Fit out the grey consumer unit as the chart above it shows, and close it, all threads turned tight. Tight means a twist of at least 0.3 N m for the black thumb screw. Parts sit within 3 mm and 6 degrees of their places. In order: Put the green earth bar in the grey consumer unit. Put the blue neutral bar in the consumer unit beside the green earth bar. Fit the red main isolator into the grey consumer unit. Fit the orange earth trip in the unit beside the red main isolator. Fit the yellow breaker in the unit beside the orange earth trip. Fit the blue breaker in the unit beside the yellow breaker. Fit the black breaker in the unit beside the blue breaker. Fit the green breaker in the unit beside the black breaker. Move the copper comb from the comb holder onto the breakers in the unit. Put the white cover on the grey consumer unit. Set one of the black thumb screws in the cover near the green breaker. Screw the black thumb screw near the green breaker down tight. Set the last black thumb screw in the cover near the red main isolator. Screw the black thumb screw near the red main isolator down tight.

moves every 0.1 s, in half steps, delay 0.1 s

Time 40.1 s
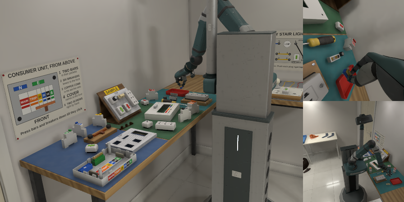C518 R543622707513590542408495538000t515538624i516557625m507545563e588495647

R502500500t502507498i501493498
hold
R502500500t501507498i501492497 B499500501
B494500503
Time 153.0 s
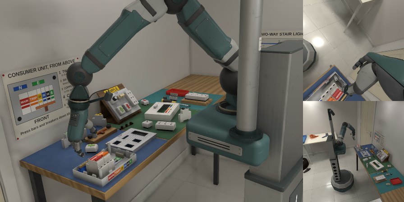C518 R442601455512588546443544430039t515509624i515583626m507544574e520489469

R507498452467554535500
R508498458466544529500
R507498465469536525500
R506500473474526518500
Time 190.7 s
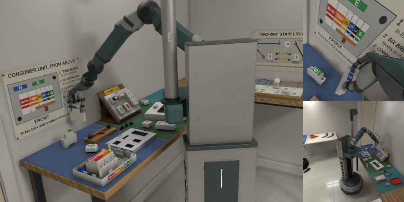C518 R401608579497599489409502542023t516519624i521572626m507544564e497501557

R525492505520454471500
R531498504521444465500
R537502503521434461500
R543502502520426459500
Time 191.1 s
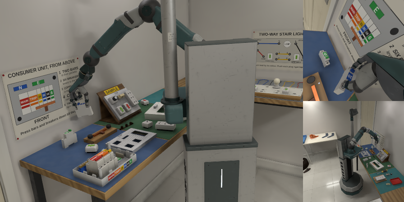C518 R408605581522597510403522506024t519519624i521572626m507545563e497501557

R547502503516418459500
R551502503512412458500
R555502502506408457500
R557502504498404458500
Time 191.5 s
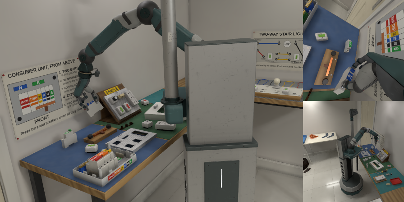C518 R419605583535585540428551454024t519519624i521572626m507545563e495503557

R559500504492404459500
R561500503484404462500
R561500505478406463500
R559500506471412466500t505533489i499466486
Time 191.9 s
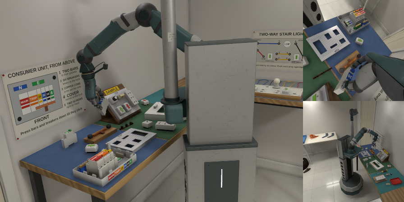C518 R430605584524579556484560422024t519519624i521572626m507545563e494504558

R555498504467418470500
R551498503464426473500
R549498503460432477500t502534489i502467487
R543498504461442481500
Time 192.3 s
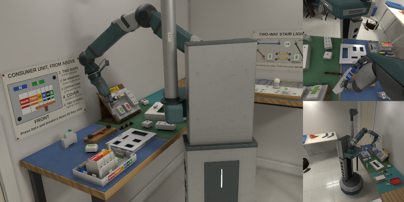C518 R443605585509589544552533422024t523519624i517572625m507545563e494506561

R537498503463450483500t499534490i504468489
R531498502466460487500
R524500501472470490500t497533490
R516500500481480493500
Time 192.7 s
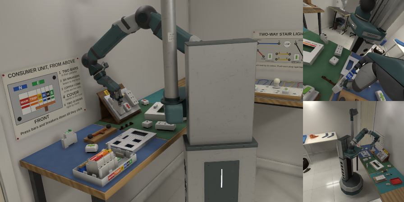C518 R450605586508597521579507440023t524520624i514572625m507545563e493507563

R510500499487488496500t496532490i506467488
R504498499494494499500
Rt496532490
hold
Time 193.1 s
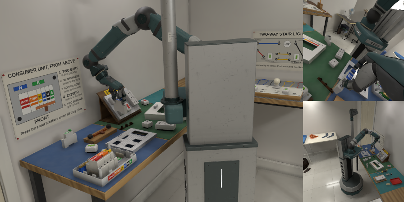C518 R452605585509599514584500446024t521520624i516572625m507545563e493508564

hold
B497500500
B490500500
B479500500
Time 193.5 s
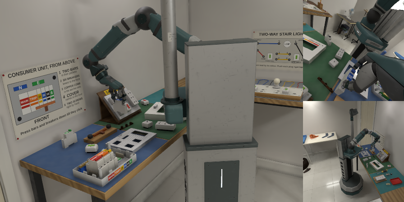C518 R452605585509599514584500446024t518519624i516572626m507545563e493508562

B468500500
B458500500
B449500500
B442500500
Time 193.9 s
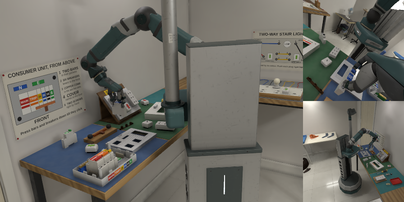C518 R452605573509599514584500446024t518519624i516572626m507545563e493508551

B438500500
B435500499
B434500499
B434500499
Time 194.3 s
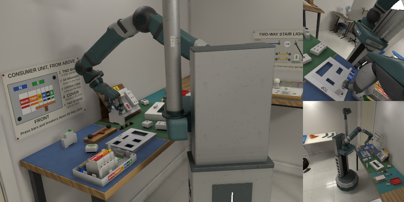C518 R452605546509599514584500446024t518519624i516572626m507545563e493508524

B437500500
Rt500533490i504466487 B442500500
B449500500
B458500500
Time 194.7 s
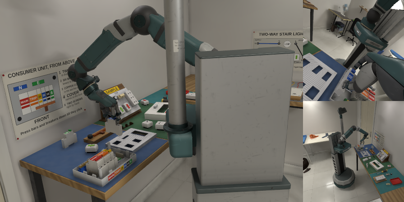C518 R452605518509599514584500446024t517519624i515572625m507545563e493508497

B467500500
B477500500
B488500500
hold
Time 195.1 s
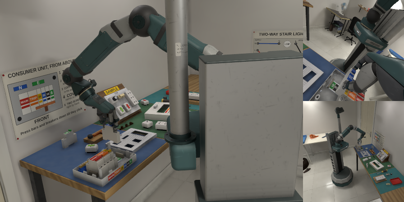C518 R452605502509599514584500446024t516519624i514572625m507545563e493508481

hold
hold
hold
R500500500
